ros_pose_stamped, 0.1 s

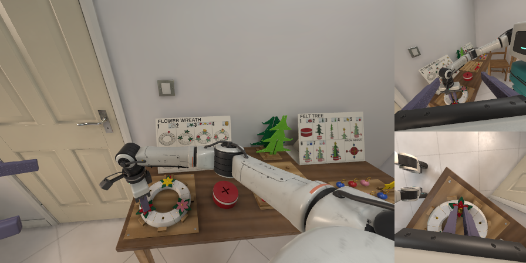R 535 -79 829, 0 0 -100, 100 -5 0, 17. L 437 97 1164, 3 -96 -28, -100 -2 -3, 128. Base. Head -36 30. Camera 143 -53 1365, 70 -51 -50, -59 -81 0
right_pose: {position: {x: 0.5353, y: -0.0794, z: 0.8291}, orientation: {x: 0.724, y: 0.690, z: 0.000, w: 0.000}}
right_gripper: {position: 0.0165}
left_pose: {position: {x: 0.4375, y: 0.0974, z: 1.1642}, orientation: {x: 0.566, y: -0.566, z: 0.435, w: 0.412}}
left_gripper: {position: 0.1280}
base: {forward: 0.0000, left: 0.0000, turn_left: 0.000}
head: {pan: -0.627, tilt: 0.525}

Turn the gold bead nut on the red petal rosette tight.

right_pose: {position: {x: 0.5351, y: -0.0795, z: 0.8293}, orientation: {x: 0.861, y: 0.509, z: 0.004, w: -0.001}}
right_gripper: {position: 0.0128}
left_pose: {position: {x: 0.4374, y: 0.0974, z: 1.1643}, orientation: {x: 0.566, y: -0.566, z: 0.435, w: 0.412}}
base: {forward: -0.0002, left: 0.0001, turn_left: 0.000}
head: {pan: -0.625, tilt: 0.526}
